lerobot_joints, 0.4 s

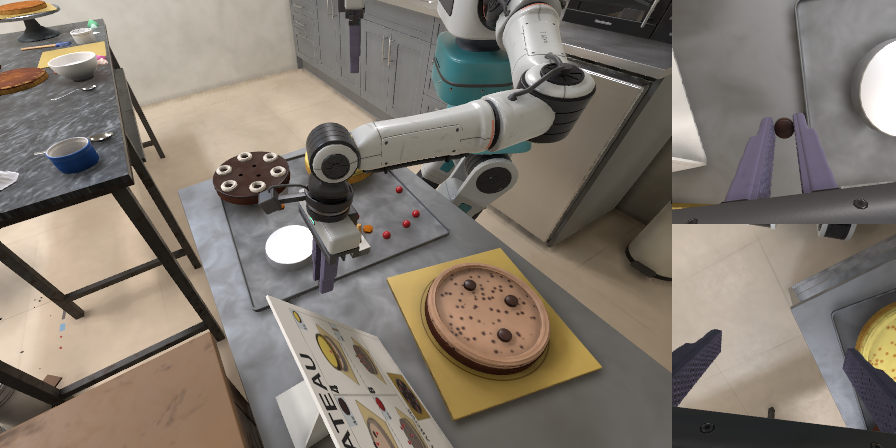R joints 95 16 -79 105 -82 100 -90, 372 -15 218, 0 0 -100, 0 100 0, 128. L joints 24 80 -25 72 -101 80 16, 405 657 64, 11 7 -99, 50 -87 -1, 20. Torso joints 355. Base. Camera 332 985 545, 9 -70 -71, -100 -8 -5
{"right_j1.pos": 95.1, "right_j2.pos": 16.4, "right_j3.pos": -79.3, "right_j4.pos": 104.9, "right_j5.pos": -82.0, "right_j6.pos": 100.4, "right_j7.pos": -90.3, "right_grip.pos": 100, "left_j1.pos": 24.0, "left_j2.pos": 80.2, "left_j3.pos": -24.9, "left_j4.pos": 71.6, "left_j5.pos": -100.9, "left_j6.pos": 79.5, "left_j7.pos": 15.9, "left_grip.pos": 16, "t1.pos": 354.7, "forward.pos": 0.0, "left.pos": 0.0, "turn_left.pos": 0.0}

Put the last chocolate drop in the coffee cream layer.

{"right_j1.pos": 95.0, "right_j2.pos": 16.4, "right_j3.pos": -79.3, "right_j4.pos": 105.0, "right_j5.pos": -82.1, "right_j6.pos": 100.4, "right_j7.pos": -90.2, "right_grip.pos": 100, "left_j1.pos": 15.0, "left_j2.pos": 108.3, "left_j3.pos": -50.4, "left_j4.pos": 83.7, "left_j5.pos": -65.7, "left_j6.pos": 52.9, "left_j7.pos": 6.2, "left_grip.pos": 14, "t1.pos": 355.5, "forward.pos": -0.1, "left.pos": -0.1, "turn_left.pos": 0.0}
